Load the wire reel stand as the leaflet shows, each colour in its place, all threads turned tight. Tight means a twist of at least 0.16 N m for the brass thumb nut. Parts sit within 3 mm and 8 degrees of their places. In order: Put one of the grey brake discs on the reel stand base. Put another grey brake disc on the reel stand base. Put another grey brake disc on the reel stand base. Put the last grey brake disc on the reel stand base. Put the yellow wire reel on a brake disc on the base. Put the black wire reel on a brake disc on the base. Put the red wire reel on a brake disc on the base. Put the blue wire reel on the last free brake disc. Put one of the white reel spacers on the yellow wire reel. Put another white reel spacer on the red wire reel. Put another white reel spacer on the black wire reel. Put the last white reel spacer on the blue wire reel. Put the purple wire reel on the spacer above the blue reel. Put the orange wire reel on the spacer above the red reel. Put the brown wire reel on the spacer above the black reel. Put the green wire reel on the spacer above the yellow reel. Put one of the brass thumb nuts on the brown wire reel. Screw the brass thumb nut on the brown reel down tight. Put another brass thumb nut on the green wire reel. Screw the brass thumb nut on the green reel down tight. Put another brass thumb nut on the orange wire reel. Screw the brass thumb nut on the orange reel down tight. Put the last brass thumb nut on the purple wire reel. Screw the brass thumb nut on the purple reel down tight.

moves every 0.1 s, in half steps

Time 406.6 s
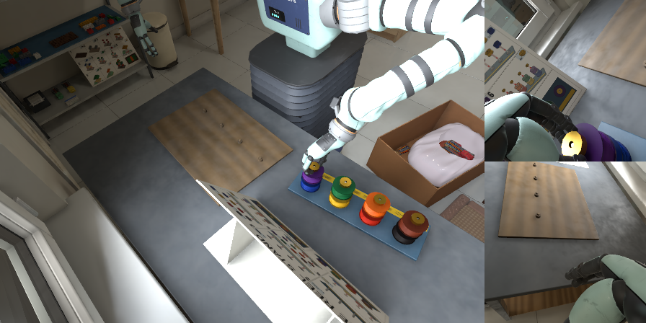C553 R411644507531589533502534406081t513490603i518589604m503590605e428597580 L537658368500600500589500546021t512478604i521444606m506444605e620580399

L501498502500480500500t499501500i500499500m500499500
L502498503502442499500t499502500i500499500m500498500
L503498500500418500500t500502500i500498500m500498500
L503498500498408501500t500504500i500497500m500497500
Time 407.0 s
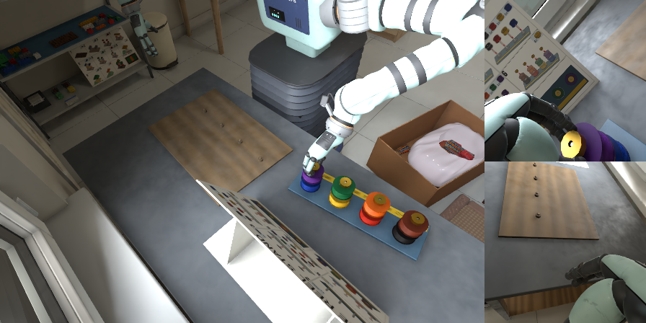C553 R411644507531589533502534406081t513490603i518589604m503590605e428597580 L537658369501600501567499574025t512480604i521441606m506442605e618580397

L500496500498404501500t500504500i500495499m500496500e442496459
L498496501498402501500t501503500i500497499
L501494502499402498500
L502498503499404498500
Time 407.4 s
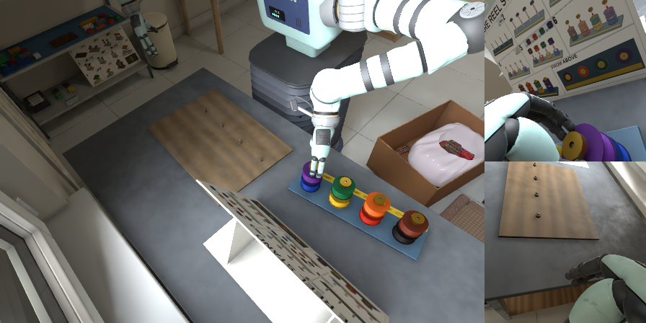C553 R411644507531589533502534406081t513490603i518589604m503590605e428597579 L537658369499600501501499600033t512483604i520438605m506438605e605579389

L500498503499404498500e408492464
L500498503500402500500
L501496502499402498500
L501496502500404497500
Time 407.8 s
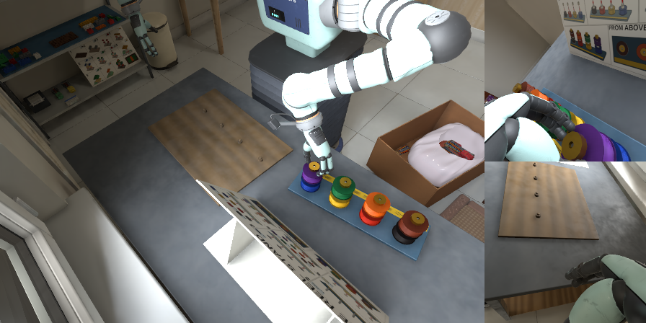C553 R411644507531589533502534406081t513490603i518589604m503590605e428597580 L537658369499600500434499575033t513483604i520438605m506438605e587579383

L500496503500404497500
L500498503500404500500
L500498503500406500500
L501498502500406500500
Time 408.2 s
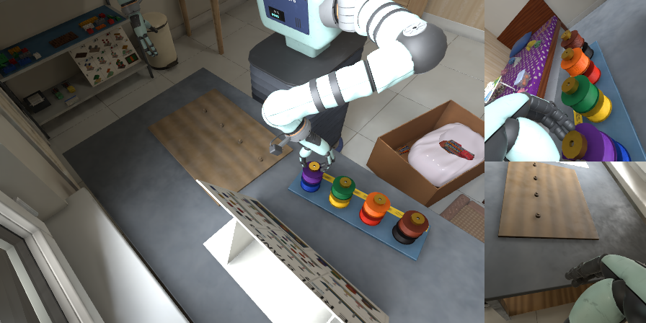C553 R411644507531589533502534406081t513490603i518589604m503590605e428597580 L537658369500600500401500511033t513483604i520438605m506438605e579583380

L500498500500406500500
L500498500500406500500
L502498499500424500500t500495500i500504500m500505500
L503498500500464500500
